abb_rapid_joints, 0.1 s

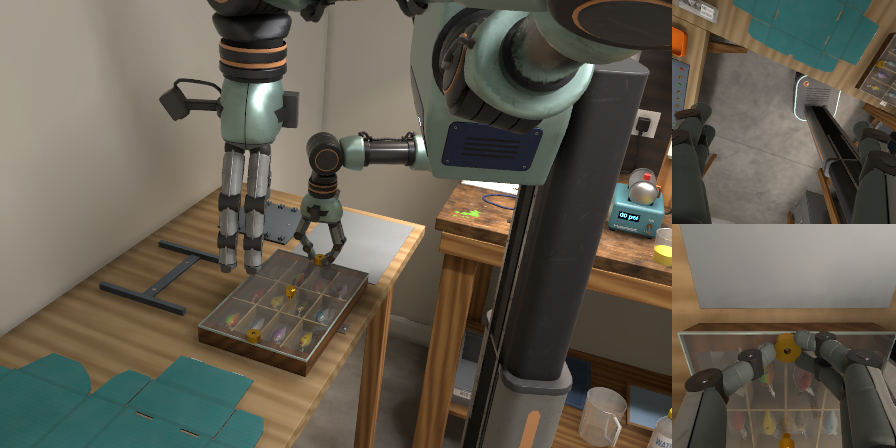R joints -29 21 120 18 -89 -153, 260 -305 55, -1 0 -100, -95 30 1, 16, tips 0 -16 144, 12 17 146, -12 17 146. L joints 11 117 140 -63 78 -46, 313 327 461, 0 0 -100, 0 -100 0, 126, tips 0 75 145, 12 -74 147, -12 -74 147. Torso joints 934. Base. Camera 230 903 763, 0 -89 -46, -100 -3 7
T_ROB_R: MoveAbsJ [-29.2,20.7,119.7,17.8,-89.2,-152.6], vmax, fine, tool0;
T_ROB_R: g_MoveTo 15.5;
T_ROB_R: Set_thumb [0.0,-15.7,144.4];
T_ROB_R: Set_index [11.5,16.7,146.1];
T_ROB_R: Set_middle [-11.5,17.0,146.0];
T_ROB_L: MoveAbsJ [11.4,117.0,139.7,-63.3,77.8,-46.0], vmax, fine, tool0;
T_ROB_L: g_MoveTo 126.1;
T_ROB_L: Set_thumb [0.0,75.1,145.4];
T_ROB_L: Set_index [11.5,-74.1,146.5];
T_ROB_L: Set_middle [-11.5,-74.1,146.5];
Set_torso [934.1];
Set_base [0.0,0.0,0.0];

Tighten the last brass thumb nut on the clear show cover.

T_ROB_R: MoveAbsJ [-29.7,20.9,120.0,17.8,-88.8,-123.9], vmax, fine, tool0;
T_ROB_R: g_MoveTo 0.0;
T_ROB_R: Set_thumb [0.0,8.1,132.2];
T_ROB_R: Set_index [11.5,-3.1,138.5];
T_ROB_R: Set_middle [-11.5,-1.5,138.6];
T_ROB_L: MoveAbsJ [11.7,116.3,139.7,-63.6,78.5,-45.7], vmax, fine, tool0;
Set_base [0.0,-0.2,0.0];
